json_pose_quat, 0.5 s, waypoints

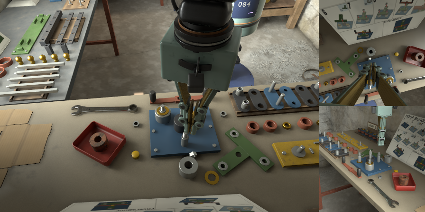R 879 -393 139, 1 0 -100, -39 -92 0, 3. Camera 1179 -469 562, -65 0 -76, 6 100 -5
{"arm": {"position": [0.879, -0.393, 0.139], "rotation": [0.001, 0.980, -0.200, 0.004], "gripper": 0.003}}

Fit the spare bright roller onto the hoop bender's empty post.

{"arm": {"position": [0.938, -0.402, 0.082], "rotation": [0.000, 0.980, -0.201, -0.001], "gripper": 0.066}}
